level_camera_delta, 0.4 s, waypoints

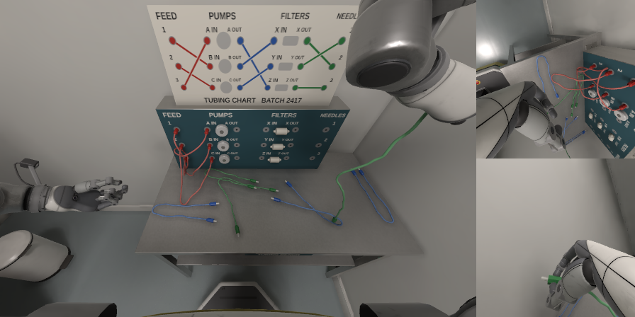R 392 131 300, 64 36 68, 65 22 -73, 3, tips 17 37 122, 19 63 124, 7 48 68, -11 46 60. L -342 394 272, 94 -6 35, -1 -99 -15, 5, tips 17 -36 123, 18 -68 124, 7 -47 80, -11 -43 71. Base. Head 0 46. Camera 687, 0 72 69, 100 0 0

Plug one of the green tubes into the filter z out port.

R500500502500500500497t502512496i502489495m500500500r500500500 L610558535513513507495t502490500i501508500m500500500r500500500 B500500500
